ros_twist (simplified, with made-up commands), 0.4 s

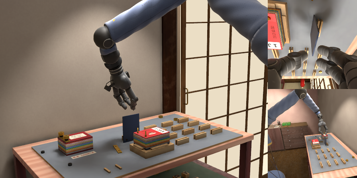R 650 -737 192, -21 -37 -90, 75 -66 10, 18, tips 0 -21 177, 15 20 178, -15 19 178. Base. Camera 377 673 552, 17 -97 -20, -99 -17 -2

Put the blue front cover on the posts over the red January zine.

twist: {linear: {x: 0.045, y: -0.012, z: -0.060}, angular: {x: 0.03, y: 0.30, z: -0.26}}
gripper: {position: 0.019}
thumb: {thumb_x: 0.000, thumb_y: 0.000, thumb_z: 0.000}
index: {index_x: 0.000, index_y: 0.000, index_z: 0.000}
middle: {middle_x: 0.000, middle_y: 0.000, middle_z: 0.000}
cmd_vel: {linear: {x: 0.000, y: 0.000}, angular: {z: 0.000}}
